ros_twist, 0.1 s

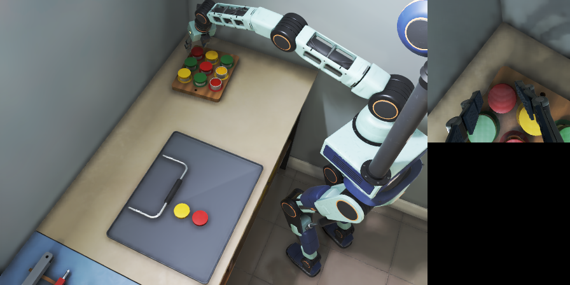R 814 145 861, 41 -10 -91, -23 -97 0, 62. Base. Camera -281 912 2072, 45 -35 -82, -62 -79 0

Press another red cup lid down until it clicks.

twist: {linear: {x: -0.004, y: -0.005, z: -0.005}, angular: {x: 0.00, y: 0.01, z: -0.09}}
gripper: {position: 0.022}
cmd_vel: {linear: {x: 0.000, y: 0.000}, angular: {z: 0.00}}
